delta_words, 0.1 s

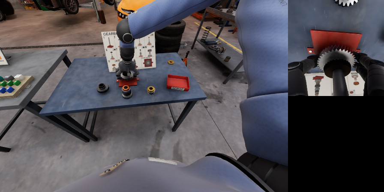R -130 482 592, -16 93 33, -98 -11 -16, 85, tips 0 -54 176, 15 52 178, -15 55 178. Base. Camera 525, 0 77 63, 100 0 0

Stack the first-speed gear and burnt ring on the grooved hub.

R up 29 tipaway 0 close 15t500526496i500477497m500474497 B500500500
